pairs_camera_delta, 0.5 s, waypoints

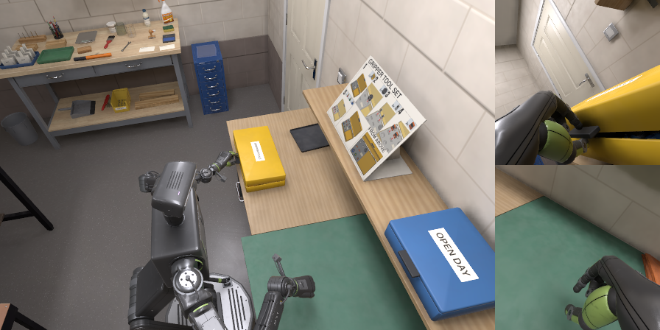R 209 477 1273, 2 52 85, 98 -18 9, 11, tips 15 28 124, 15 65 125, 6 43 74, -10 40 66, -21 39 60. L -65 -33 1856, 58 2 82, -29 94 18, 6, tips 15 -31 124, 16 -61 125, 6 -44 74, -10 -40 66, -22 -39 60. Base. Camera 1397, -6 -68 -73

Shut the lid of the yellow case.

R: position x=+0 y=+1 z=+0 rotation rx=+0.0 ry=-0.1 rz=+0.1 thumb thumb_x=+0 thumb_y=+0 thumb_z=+0 index index_x=+0 index_y=+0 index_z=+0 middle middle_x=+0 middle_y=+0 middle_z=+0 ring ring_x=+0 ring_y=+0 ring_z=+0 little little_x=+0 little_y=+0 little_z=+0 | L: position x=+0 y=+7 z=+9 rotation rx=-1.7 ry=+1.5 rz=+0.8 grip=-2 thumb thumb_x=-1 thumb_y=-3 thumb_z=+0 index index_x=-1 index_y=-3 index_z=+1 middle middle_x=+0 middle_y=+0 middle_z=+0 ring ring_x=+0 ring_y=+0 ring_z=+0 little little_x=+0 little_y=+0 little_z=+0
